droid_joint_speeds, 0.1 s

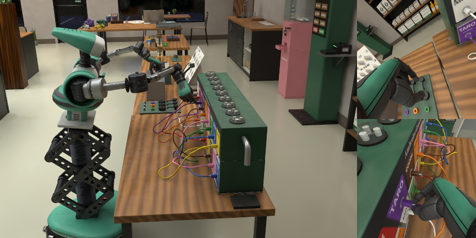R joints 105 13 -95 66 61 -103 163, 659 -104 208, 56 6 -83, -18 -96 -20, 0, tips 10 41 123, 16 57 127, 6 45 63, -10 43 56, -22 42 51. L joints 115 84 -87 123 74 -81 49, 468 328 265, 1 0 -100, -99 -17 -1, 13, tips 15 -27 124, 15 -67 125, 6 -43 74, -10 -40 66, -22 -39 60. Torso joints 227. Base. Camera 310 -2096 875, 12 93 -36, 99 -13 -2

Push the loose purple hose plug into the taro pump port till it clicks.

[0.19, 0.22, -0.16, 0.50, 0.25, -0.14, 0.22, 1.00, -0.010, -0.130, 0.050, -0.020, 0.140, 0.060, 0.000, 0.001, 0.022, 0.000, -0.010, 0.010, -0.007, 0.008, 0.011, 0.04, 0.07, 0.04, 0.09, 0.03, -0.04, 0.01, 0.86, 0.000, 0.000, 0.000, 0.000, 0.000, 0.000, 0.000, 0.000, 0.000, 0.000, 0.000, 0.000, 0.000, 0.000, 0.000, -0.007, 0.002, 0.001, 0.01]
